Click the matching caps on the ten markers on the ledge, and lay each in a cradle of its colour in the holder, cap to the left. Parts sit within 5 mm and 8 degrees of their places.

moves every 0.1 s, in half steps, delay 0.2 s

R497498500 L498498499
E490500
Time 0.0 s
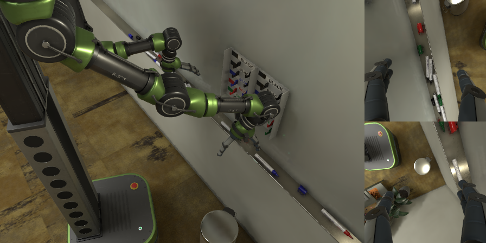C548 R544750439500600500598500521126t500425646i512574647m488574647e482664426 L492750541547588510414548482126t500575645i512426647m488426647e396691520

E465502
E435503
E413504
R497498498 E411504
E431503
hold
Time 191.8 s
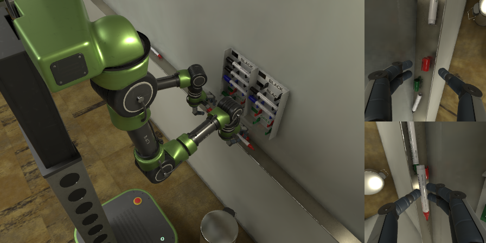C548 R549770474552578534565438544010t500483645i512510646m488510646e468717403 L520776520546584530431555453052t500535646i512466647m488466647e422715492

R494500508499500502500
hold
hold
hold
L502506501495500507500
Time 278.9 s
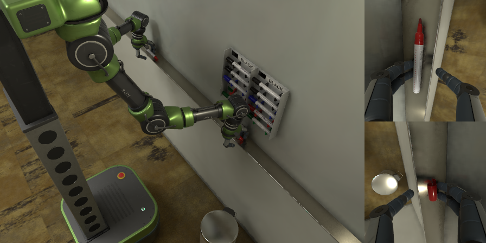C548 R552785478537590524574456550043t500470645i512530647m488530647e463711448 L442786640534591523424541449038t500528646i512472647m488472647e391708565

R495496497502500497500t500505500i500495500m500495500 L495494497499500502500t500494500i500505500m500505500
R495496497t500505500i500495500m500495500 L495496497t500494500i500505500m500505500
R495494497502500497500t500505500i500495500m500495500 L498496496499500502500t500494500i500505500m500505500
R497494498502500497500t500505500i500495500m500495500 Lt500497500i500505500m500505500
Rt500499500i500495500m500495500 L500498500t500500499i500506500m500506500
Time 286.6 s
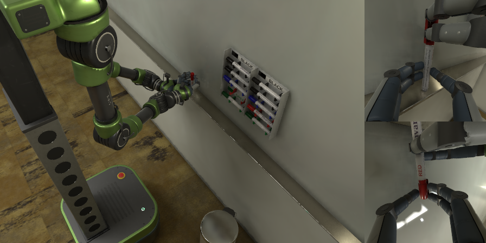C548 R501754552536502593407500536017t500479645i512513646m488513646e428718436 L501774554600500498498500400009t500517644i512490646m488490646e392714543

Rt500501500i500506500
hold
R498496499i500503500m500503500
R498490499
R498474499t500500501
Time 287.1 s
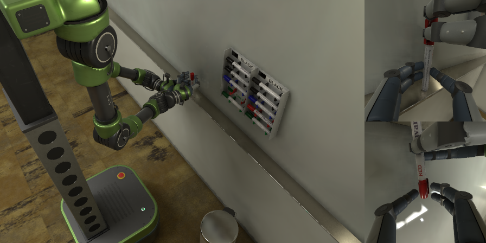C548 R501754552536502593407500536024t500478645i512520646m488520646e428718436 L501774554600500498498500400009t500516644i512490646m488490646e392714543

R500460500
R498454499
R503456499
R523468494501500498500
R544482489504500498500
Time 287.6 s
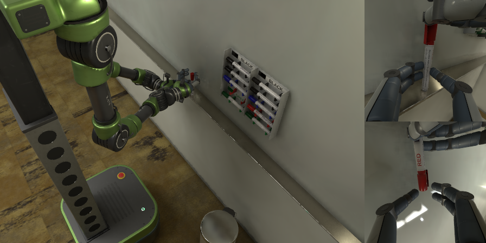C548 R501747552536502593407500536025t500478646i512521646m488521646e427718433 L501774554600500498498500400009t500516644i512490646m488490646e392714543

R542496488
R526506491
R508514496
R499518497
R498520499
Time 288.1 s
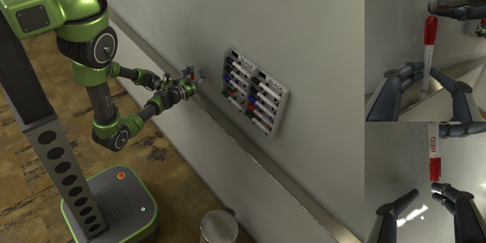C548 R508746550536500593407500536025t500478646i512521646m488521646e428718435 L501774554600500498498500400009t500516644i512490646m488490646e392714543

R498524499
R498530499
R498534499
R497534498i500500501
hold
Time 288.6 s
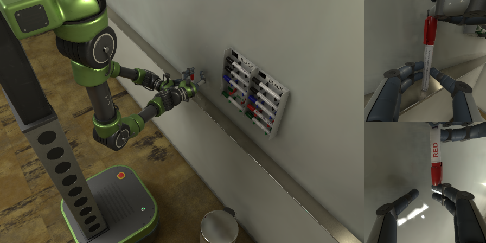C548 R508748550536498593407499536026t500478646i512521646m488521646e429718437 L501774554600500499499500400009t500516644i512490646m488490646e392714543

hold
Ri500499500
Ri500498500
hold
R494520491t500493500i500506500m500507500
R490500479i500507500
R486486464492500497500t500494500i500508500 L498500499
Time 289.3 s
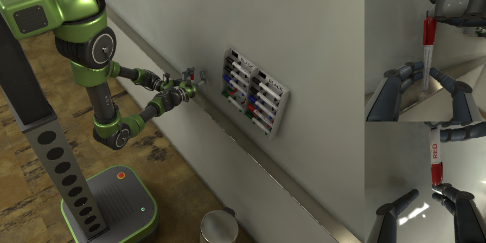C548 R508748550536498593407498536028t500477646i512522647m488522646e429718436 L501774554600500499499500400009t500516644i512490646m488490646e392714543

R482478449494502501500i500507500 L500496500
R484476443495504507500i500506500 L501488498504500501500
R485482441497506512500i500501500 L499478494512498501500
R490488444498508518500i500498500 L497466491527496499500
R496494449497510525500 L497458486544494499500
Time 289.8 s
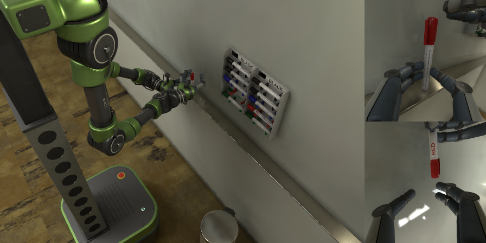C548 R506745542537502593407497538041t500471646i512531647m488528646e422718427 L501774554600500498498501400009t500517644i512490646m488490646e389715541

R502498455498512528500 L498456482563492500500
R505500457497512532500 L500456476579490501500
R504500455496514534500 L501460474591488504500
R507500451498516535500 L499460473598488506500
R506502448500518536500 L499462473596486508500
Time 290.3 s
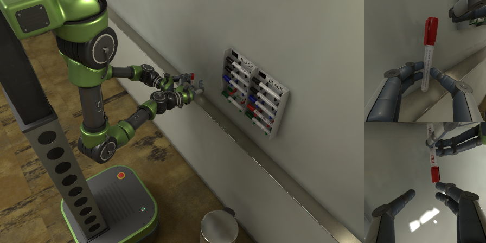C548 R506745531544513589414478546040t500471646i512529647m488528646e417716420 L501765550600500504503546411009t500517644i512490646m488490646e375718532

R508504450501520537500 L498462474596486508500
R510506451504520537500 L500464476593488510500
R512508455507520536500 L501466477587490511500
R513510456509520533500 L503468478584490512500
R513512456510520531500 L503470478581490512500
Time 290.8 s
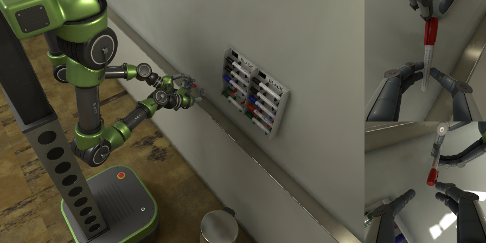C548 R508746521550523583427459555040t500471646i512528647m488528646e413715417 L501758546599501512505589455009t500517644i512490646m488490646e364718528

R515512457510522528500 L504472481581488512500
R516512455511522530500 L504472481584488516500
R516514455510524531500 L504470481590486518500
R519516455511526534500 L505468479595486521500
R521518456508526534500 L506466480596486522500
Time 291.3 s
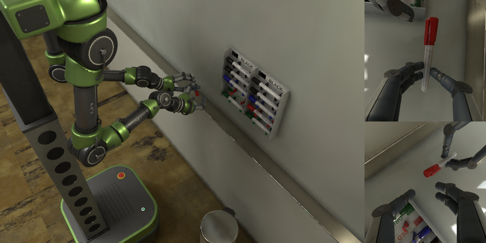C548 R511749511557529576450438561040t500471646i512528647m488528646e410715418 L502752541598501520495598520009t500517644i512490646m488490646e364718529

R523518460507526536500 L507466478597486525500
R524520461504524537500 L507466478596486527500
R523518463504526537500 L507470478596486530500
R523518463504526537500 L507470478595486531500
R523520463504528537500 L507472478594486533500
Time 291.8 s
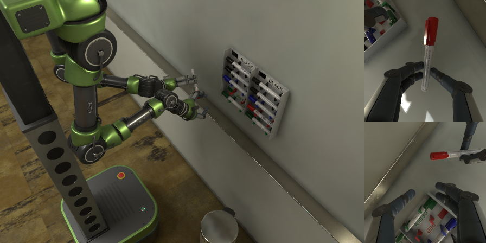C548 R516753503561540568477427564040t500471646i512528647m488528646e411716423 L504747537596500529478566572009t500517644i512490646m488490646e373718527

R525522464505528535500 L507472478593486534500
R525522466503528534500 L509472480593488534500
R527524468503528534500 L510474478592488536500
R529524469501530534500 L510474478590488538500
R529526472501530534500 L510476478588486541500
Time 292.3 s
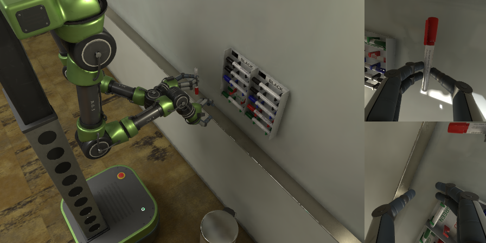C548 R522758494562555556512423562040t500471646i512528647m488528646e416717429 L506741533592500539462492592009t500517644i512490646m488490646e384717523

R529528472501530534500 L511476481587486543500
R531528473501530534500 L512478482589486544500
R530528474502530533500 L514478483588488545500
R529526476500530532500 L513480485586488547500
R525524478501528527500 L513480485584488548500
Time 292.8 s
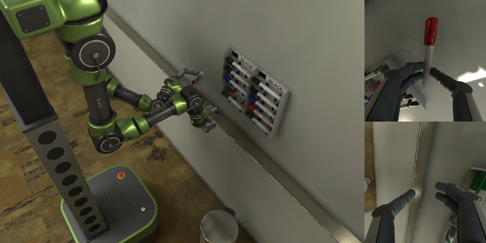C548 R528764488558568545541428556040t500471646i512528647m488528646e426718436 L509736529588500547465433566009t500517644i512490646m488490646e391715519

R522520481500524522500 L510482485579488547500
R517514485500520517500 L509482487570490543500
R512510489499514512500 L508484488561490539500
R506504495499508509500 L506488492544494528500t500485494i500514494m500514493
R501502496499504504500
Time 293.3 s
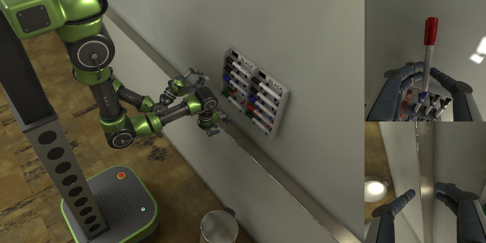C548 R533769484552578535563437545040t500471646i512528647m488528646e435718440 L512733525584500555493401510009t500517644i512490646m488490646e392715520

hold
L497498501502500501500
hold
hold
hold
hold
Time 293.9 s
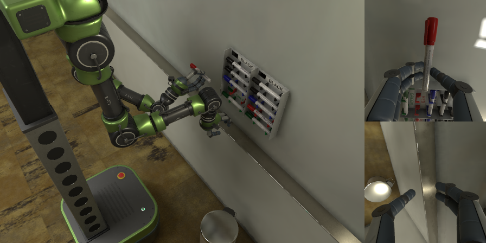C548 R534770483551579534565438544040t500471646i512528647m488528646e436718440 L512732525583499556500400499009t500517644i512490646m488490646e392715520

hold
R496498502 L494498501
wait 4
B500496500
B500486500
B500472501
B500459501
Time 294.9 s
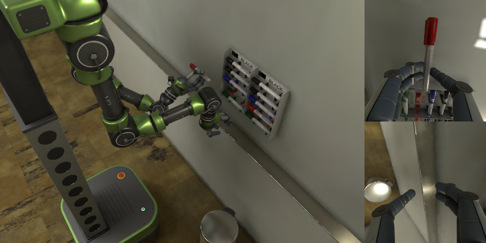C548 R534769482551579534565438544040t500471646i512528647m488528646e437718438 L513732524583499556499400500009t500517644i512490646m488490646e392715519

B500449501
B500443500
B500442500
B500445500
B501453501
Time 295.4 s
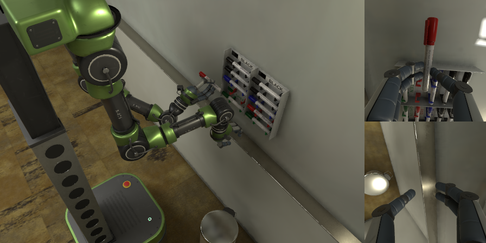C548 R547770463551579534565438544040t500471646i512528647m488528646e452718417 L526732504583499556500400499009t500517644i512490646m488490646e407715497

L494498505 B501463501
B500476500
B500489500
hold
hold
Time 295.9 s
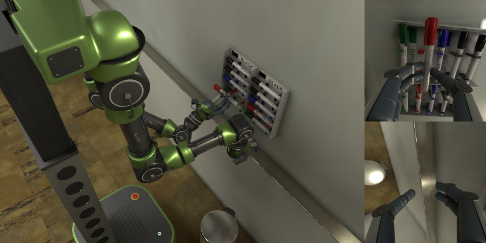C548 R559770446551579535565439544040t500471646i512528647m488528646e461718403 L538732488583499556500400499009t500517644i512490646m488490646e416715483

hold
hold
hold
hold
hold
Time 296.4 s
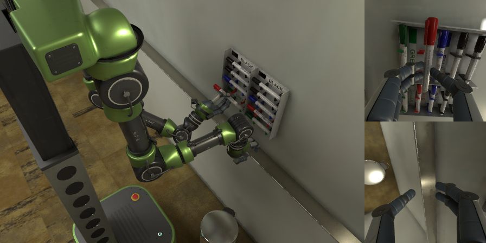C548 R558770447551579534565439544040t500471646i512528647m488528646e461718403 L537732489583499556500400500009t500517644i512490646m488490646e416715484

hold
hold
L516498511
L537500521
L550500530
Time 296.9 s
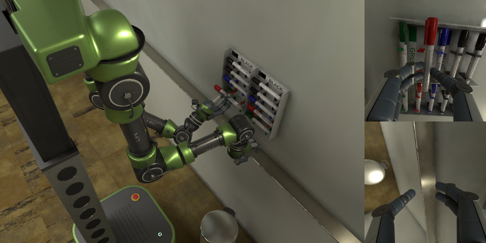C548 R558770447551579534565438544040t500471646i512528647m488528646e461718403 L537732489583499556500400500009t500517644i512490646m488490646e417715483

L546502529499498502500
L533502523
L519506515
L506512509
L501516506t500488496i500511495m500510495
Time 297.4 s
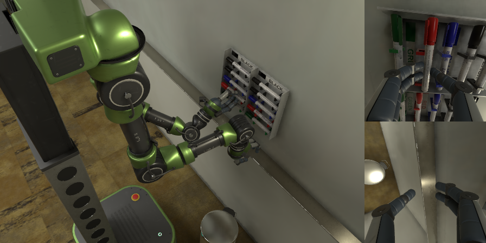C548 R559770447551579534565439544040t500471646i512528647m488528646e461718403 L546733494582500557500400500009t500517644i512490646m488490646e425712483

L499512502t500496499i500504499m500504499
Lt500501500i500499500m500499500
L497502501t500502500i500498500m500498500
Lt500503500i500497500m500497500
Lt500503500i500496500m500496500
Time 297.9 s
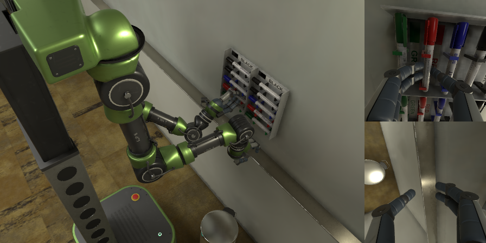C548 R558770447551579534565438544040t500471646i512528647m488528646e461718403 L547735494582500557500400500013t500519645i512489646m488489646e427711482

hold
Li500494500m500494500
Lt500499500i500494500m500494500
Lt500499500
Lm500497501
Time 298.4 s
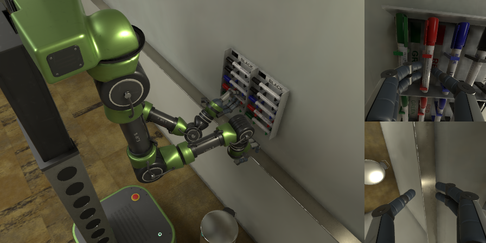C548 R558770447551579534565438544040t500471646i512528647m488528646e461718403 L547735494582500557500400500022t500522645i512483646m488483646e427711482

Lt500500501
L496498499
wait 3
Rt500496500i500503500m500504500 L486498493
Rt500487500i500512500m500512500 L471498482
Rt500485500i500514500m500515500 L451498469
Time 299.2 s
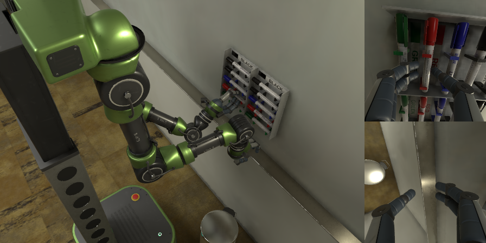C548 R558770447551579534565438544040t500471646i512528647m488528646e461718403 L547735494582500557500400500024t500521646i512480646m488480647e427711482

L438498460t500504500i500496501m500496500
Rm500506500 L433500456t500512500i500488501m500488500
L433504456t500520500i500480501m500480500
L436514458t500519500i500481500m500481500
L438522460
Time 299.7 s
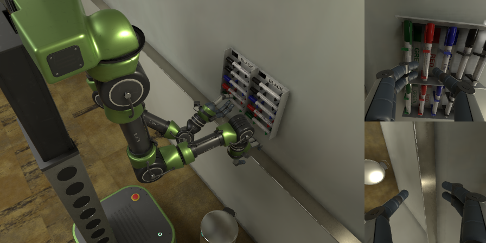C548 R558770447551579534565438544069t500456646i512542647m488542647e461718403 L536735487582500557500400500038t500528646i512474647m488473647e416715482

L438532460
L441534462
L458526473
L476514486
hold
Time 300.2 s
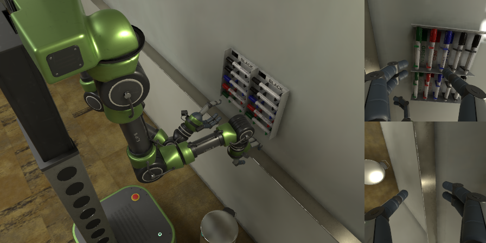C548 R558770447551579534565438544069t500456646i512542647m488542647e461718403 L523741478582500557500400500069t500544646i512458647m488457647e411716482

hold
hold
hold
hold
hold
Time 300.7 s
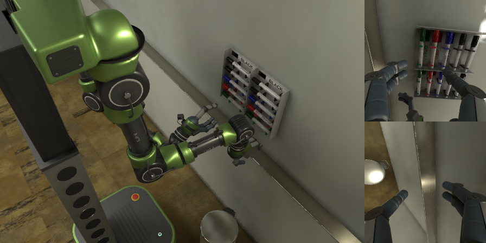C548 R558770447551579534565439544069t500456646i512542647m488542647e461718403 L522742478582500557500400500069t500544646i512458647m488457647e410716482

hold
hold
hold
hold
hold
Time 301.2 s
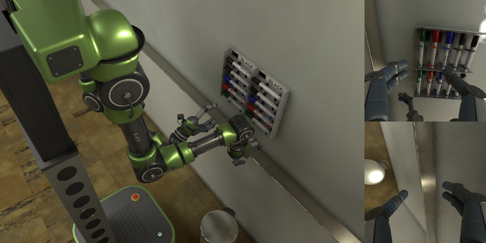C548 R558770447551579534565438544069t500456646i512542647m488542647e461718403 L522742478582500557500400500069t500544646i512458647m488457647e410716482

done
